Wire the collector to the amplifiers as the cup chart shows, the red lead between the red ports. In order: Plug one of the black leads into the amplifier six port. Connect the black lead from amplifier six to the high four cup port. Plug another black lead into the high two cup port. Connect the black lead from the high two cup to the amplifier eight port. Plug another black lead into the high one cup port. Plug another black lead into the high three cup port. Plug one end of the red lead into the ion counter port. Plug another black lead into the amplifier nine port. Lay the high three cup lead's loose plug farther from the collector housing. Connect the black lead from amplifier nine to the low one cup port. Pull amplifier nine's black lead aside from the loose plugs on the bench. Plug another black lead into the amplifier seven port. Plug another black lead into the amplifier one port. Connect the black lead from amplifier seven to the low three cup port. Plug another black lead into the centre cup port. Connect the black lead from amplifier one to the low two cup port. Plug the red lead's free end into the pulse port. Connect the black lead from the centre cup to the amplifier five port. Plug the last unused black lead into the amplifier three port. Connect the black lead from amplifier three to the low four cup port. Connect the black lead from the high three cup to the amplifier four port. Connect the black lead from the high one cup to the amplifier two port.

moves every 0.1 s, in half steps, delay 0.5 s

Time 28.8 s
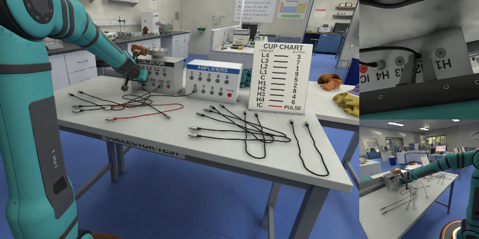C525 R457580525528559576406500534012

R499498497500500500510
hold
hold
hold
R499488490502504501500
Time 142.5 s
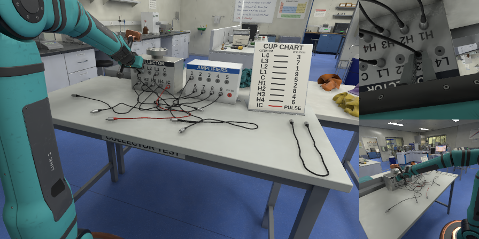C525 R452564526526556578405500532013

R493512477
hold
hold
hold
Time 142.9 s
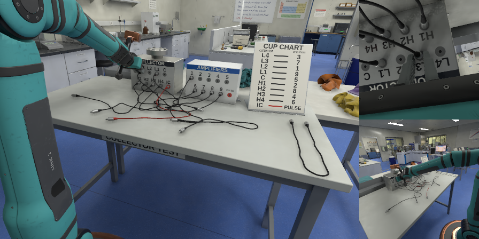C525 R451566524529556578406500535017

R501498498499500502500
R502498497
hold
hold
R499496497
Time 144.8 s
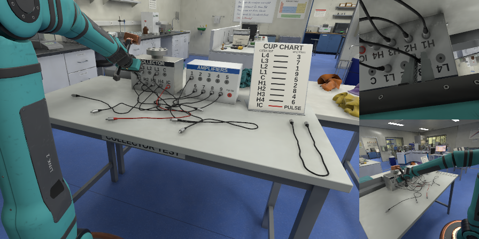C525 R450567521528559575406500535008

hold
R503500506
R502500501500500500500
R500500500
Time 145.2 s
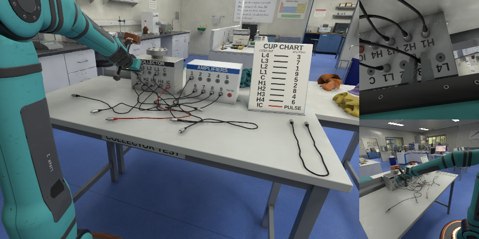C525 R450567522528559576406500535008

hold
hold
R500498500500500500514
hold
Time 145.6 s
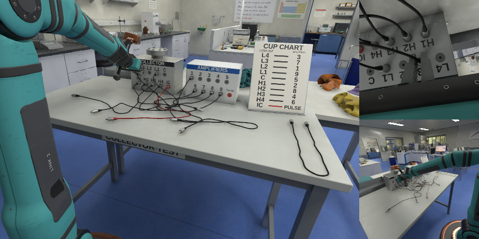C525 R450567522528559576406500535008

hold
hold
R500492496
R502476492
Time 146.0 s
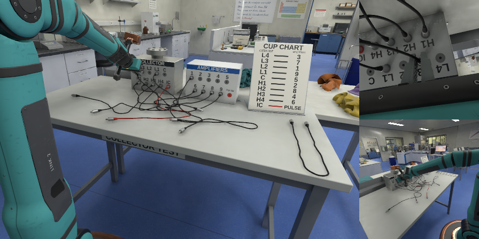C525 R450567522528559575406500535008

R507454488
R520438482
R538436476
R567452470
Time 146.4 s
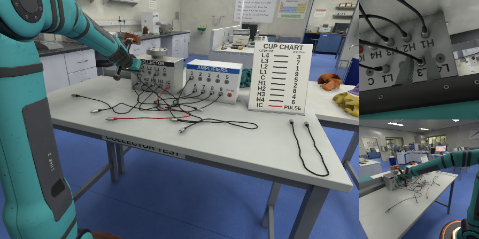C525 R450567523528560575406500535022

R589472467
R589492471
R573506483
R546518497
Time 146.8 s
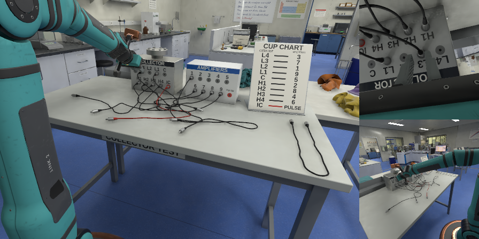C525 R451561521528559575406500535022

R525522508501500498500
R511518509
R504508505
hold
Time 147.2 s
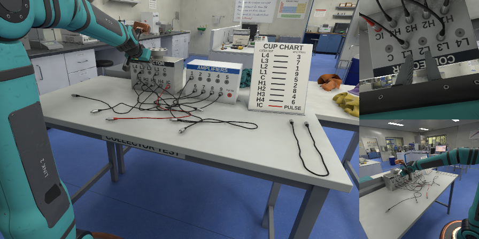C525 R464555516528559575406500535022

hold
R502510504
R504522509502500501500
R506530510
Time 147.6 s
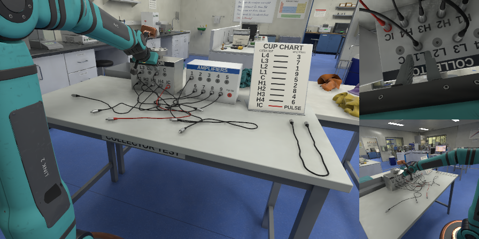C525 R471559517528559575406500535022

R503524506
R502516504
hold
R500504500
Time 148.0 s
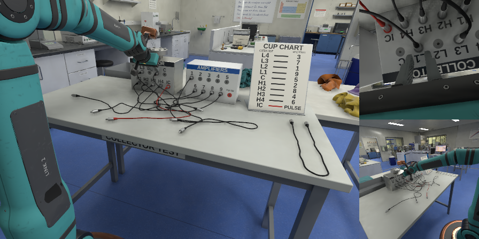C525 R471560517528559576406500535022

hold
R498498499500500500477
hold
hold
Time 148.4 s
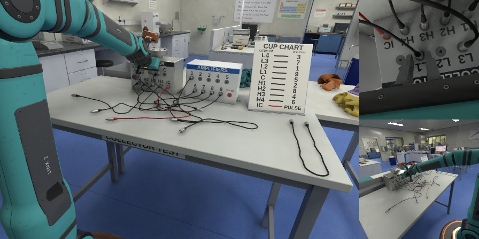C525 R472565519528559576406500535022

hold
hold
hold
R502496504497502501500
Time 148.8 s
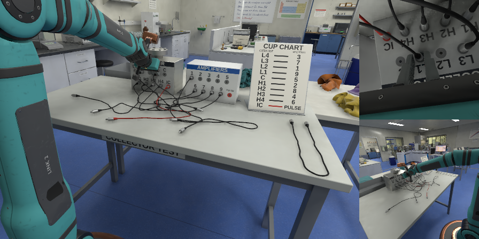C525 R472565519528559576406500535013

R503494506497504501500
R504494509497504501500
R503494506
R501496503
R499496497502502501500
hold
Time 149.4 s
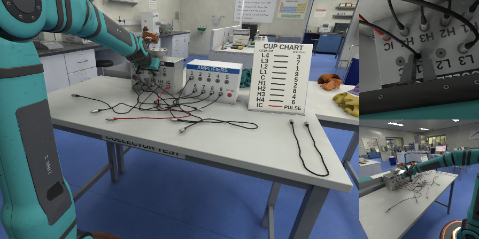C525 R472565519528560574407500536012

R499496497500500500500
hold
hold
hold
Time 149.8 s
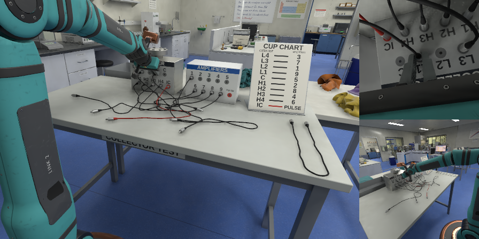C525 R472565519529561574407500537012

R499496497500500500510
hold
hold
hold
R500496496
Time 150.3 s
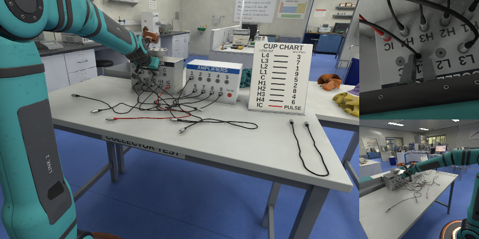C525 R472565519529561573407500537012

R496482484500494500500
R492466470499488502500
R492456454496478502500
R495458446495470501500
R499460439495464501504
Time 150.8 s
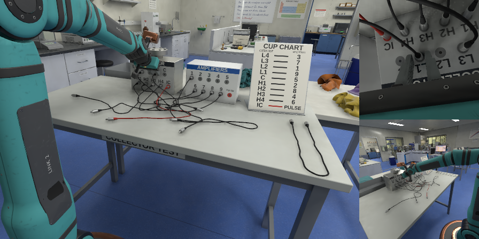C525 R471565519529561573407500537022

R505468433493460500500
R512476428493456500500
R520486423490450501500
R530496418490444501500
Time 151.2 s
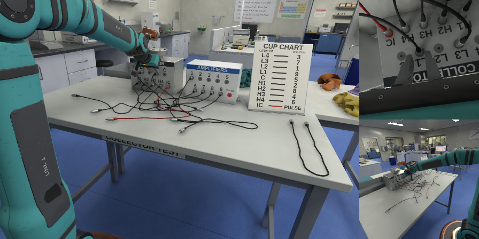C525 R471561515524562574405500531022

R536504412491438499500
R541510410494434499500
R541512410494432499500
R543516411494432499500
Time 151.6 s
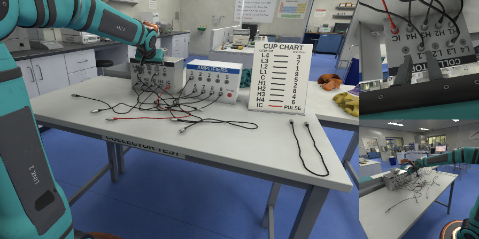C525 R471555504507566575400500509026

R544520412494432499500
R545524411496432500500
R545526411497432501500
R548528410497432501500
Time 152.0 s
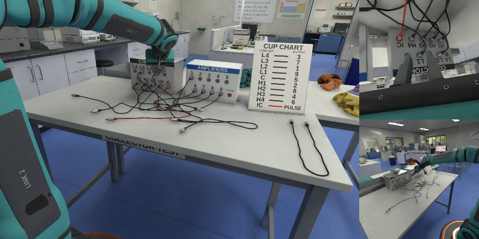C525 R478556487478569569405501469026

R549532408497432501500
R550536407499432502500
R554542404498430503500
R556548401497430505500
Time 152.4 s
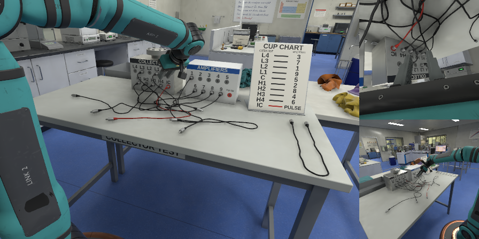C525 R484559474457571556422501438026

R553556401497434505500
R542558416497444505500
R529554436497456505500
R513544461496472502500
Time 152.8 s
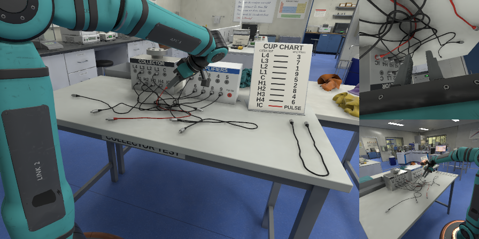C525 R493564459438570535452502412026

R503532479496486500500
R499518490
hold
hold
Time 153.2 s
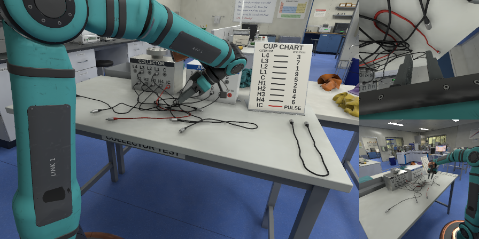C525 R502574441427568507492502400026

hold
hold
hold
hold
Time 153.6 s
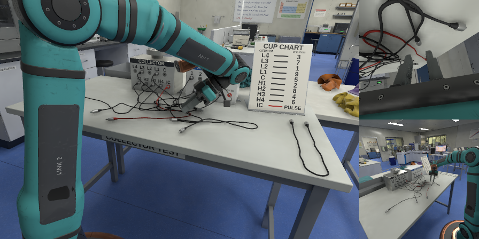C525 R504579438426567500501501400026

R496498500
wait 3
R494500499500500500492
R480510498
R466522499
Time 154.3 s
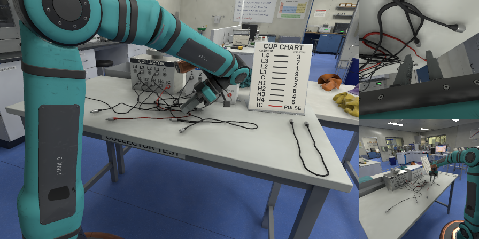C525 R504580438426567499501500400026

R462532498
R466536499
R478534498
R487530499
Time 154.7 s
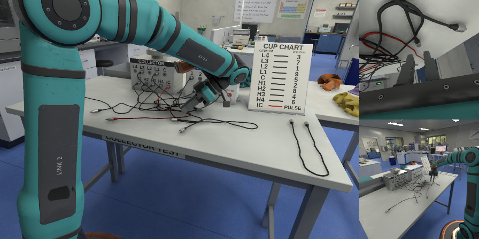C525 R503580438426567499501500400018

R494520499
R497510498
hold
hold
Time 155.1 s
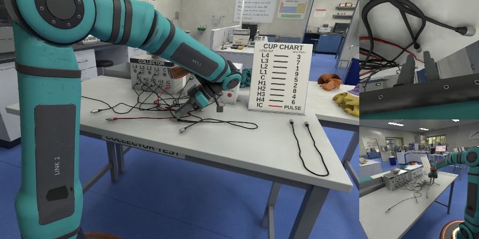C525 R497586438426567499501500400018

R498500499498500499481
hold
hold
hold
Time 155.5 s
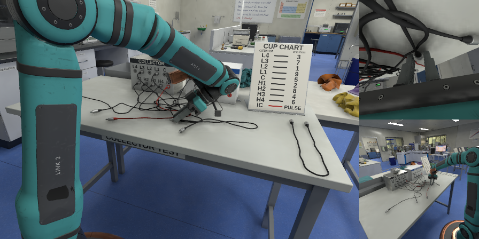C525 R496589438426567499501500400019

hold
hold
R496478502501506498500
R495454509501516498500
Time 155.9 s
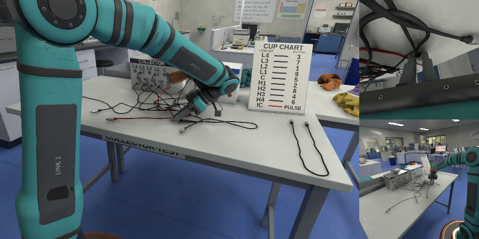C525 R496589438426567499501500400012

R488428525499532497500
R482416547499550497500
R476422569501562498500
R470436582501568498500
R470450591501570498500
R471460592501570498500
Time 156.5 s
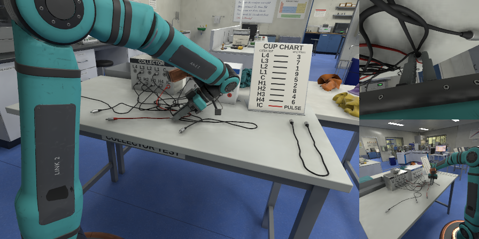C525 R496586438426567502498500400012

R472464590504572498500
R473466589504572498500
R476466588504572498500
R477468586503570499500
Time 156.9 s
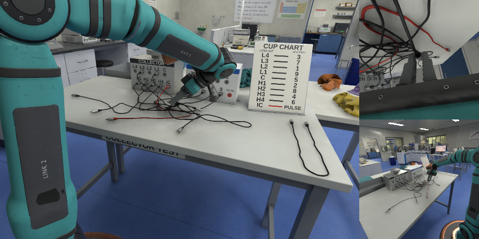C525 R493574449432569524466499406012

R477472586504570500500
R477472586505572499500
R476478588505572499500
R475482585505570499500
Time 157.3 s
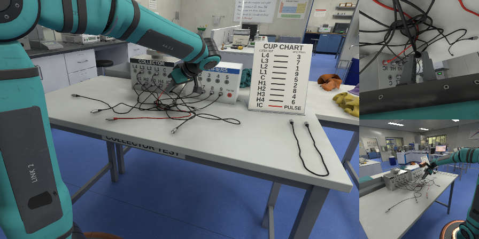C525 R488567467451570552427499432012

R475490583505564499500
R474496575505558499500
R476502572505552499500
R481508568506548497500
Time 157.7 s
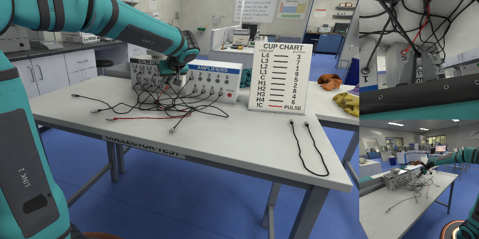C525 R485563480473569567407499463012

R485512565506544497500
R489512558505534499500
R496512546503522499500
R501510531503512499500
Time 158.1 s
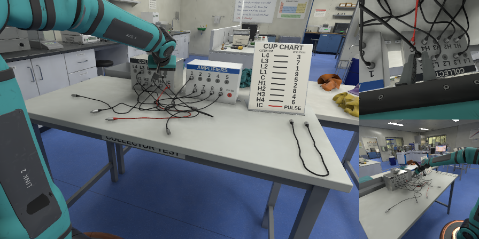C525 R481561495501568573400500501012

hold
hold
hold
hold
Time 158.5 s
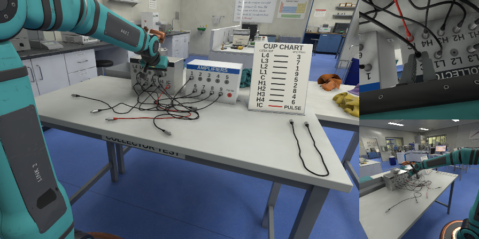C525 R479563506521566572404500528012

hold
hold
R502498497
hold
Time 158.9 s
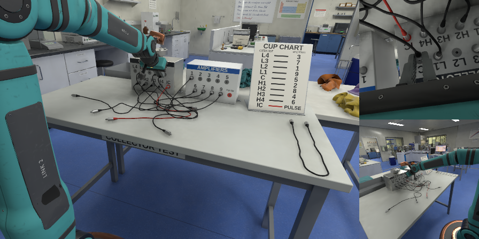C525 R479565510525565571406500533012

hold
hold
hold
hold
R500498500
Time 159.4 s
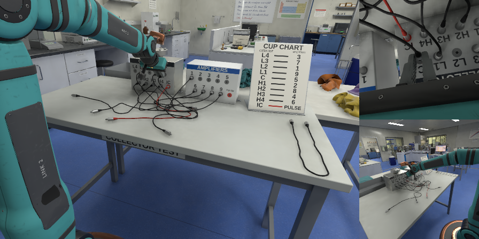C525 R479565510525565571406500533012

R505496508500502500500
R510494515
R511494520500502500500
R510494522
R507494520
R508496518503502499500
R506496517
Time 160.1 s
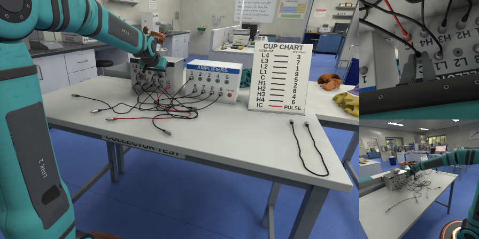C525 R479565511525566571406500533012

R507496516
hold
hold
R501496503503500499500
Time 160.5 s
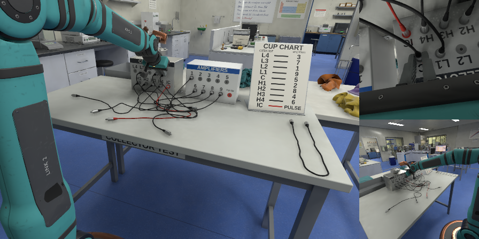C525 R481565514526566570406500534012

R500498500500500500500
hold
hold
hold
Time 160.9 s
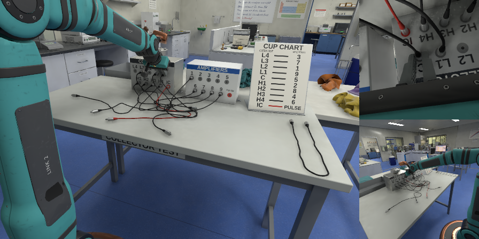C525 R481565515526566571406500535012

R500498500500500500510
hold
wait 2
R499494495
R500484484500504500500
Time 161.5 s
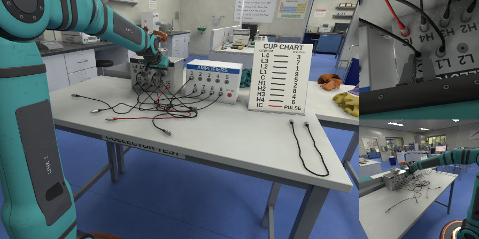C525 R481565515526566570406500534012

R502472469500512500500
R512464452501528498500
R525464438503544499504
R541472431504558498500
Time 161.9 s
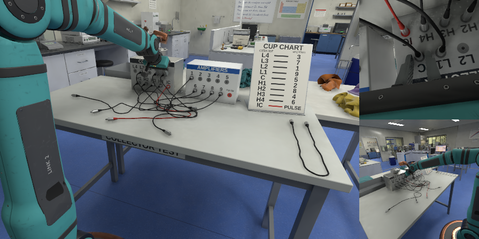C525 R482565516526566570406500534022

R551482425504566498500
R556496424503572495500
R556506424503574495500
R553514426501574494500
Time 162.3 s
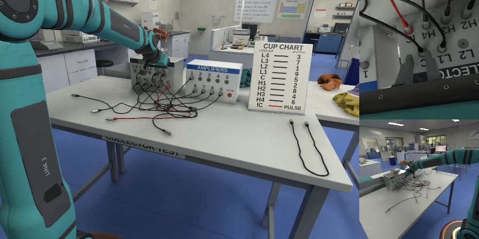C525 R482561511531566568409500541022

R549520429501572494500
R546528430501572494500
R545534431500574496500
R542540432499574495500
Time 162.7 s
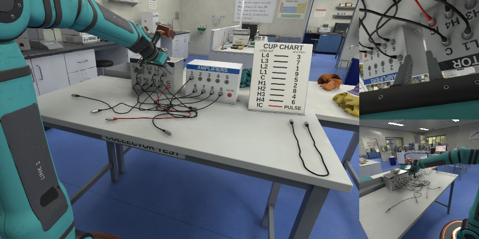C525 R490558499554565554429499571026

R541546434499574495500
R537554436497570494500
R534558441498566496500
R529556454497554498500
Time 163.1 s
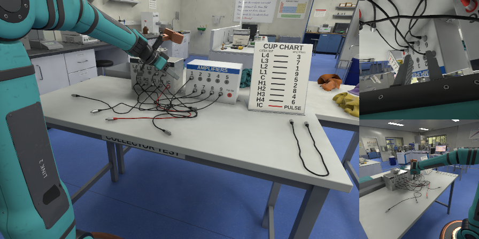C525 R500562485575562524470499595026

R521550468497538498500
R511534481497522498500
hold
R500504496
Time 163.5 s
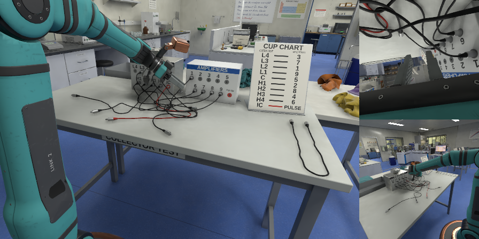C525 R506570476580560495508499600026

hold
hold
R509504493500492500500
R518510490500484500500
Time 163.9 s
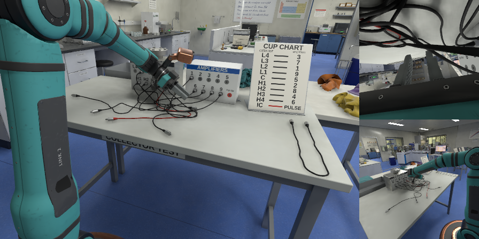C525 R510579470577559474533500595026

R523514485502478501500
R524516486502478501500
R523522488500484500500
R526530492
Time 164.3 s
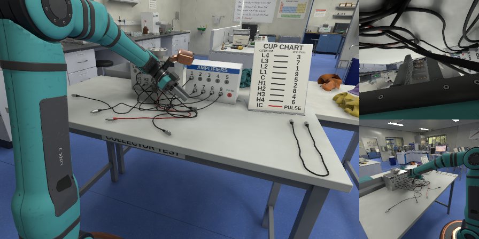C525 R510579469576558472534500594026

R520532493
R512530495
R504520498
R501510498
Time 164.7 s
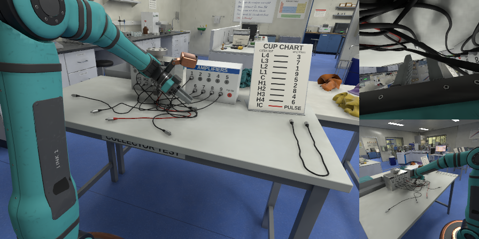C525 R515583467579559482522500598026

hold
R501500498502500501473
hold
R501500498
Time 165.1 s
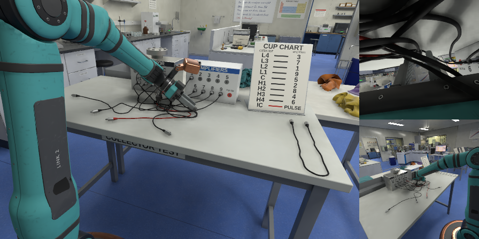C525 R517588466579559483520500598026

hold
hold
hold
R499474497
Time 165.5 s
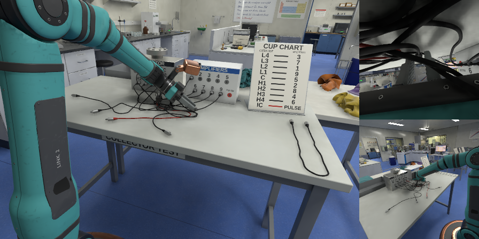C525 R517589466579559483520500598013

R501448498
R511424493500496500500
R528418484500492500500
R559430470500482500500
R588448457500472500500
R607466449501464498500
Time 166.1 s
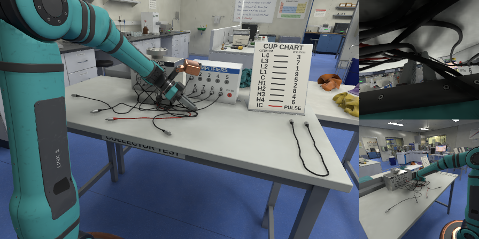C525 R518588466579559484520500598012

R608472447501456498500
R592466454501450498500
R565454464501448498500
R525452482501462498500
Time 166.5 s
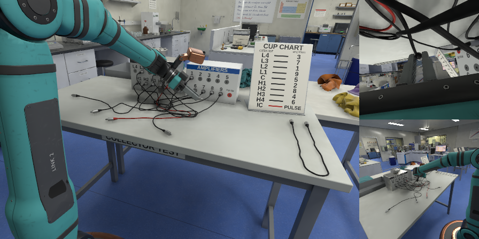C525 R522575464579560487516500599012

R486458501501476498500
R441464526501480498500
R410468542500478500500
R387470554500470500500
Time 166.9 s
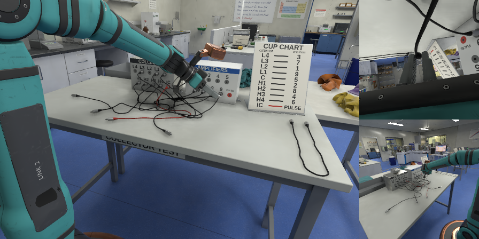C525 R540570456580560506492501600012

R379478559501466503500
R376484564501462503500
R375488566501462503500
R376490569501460503500
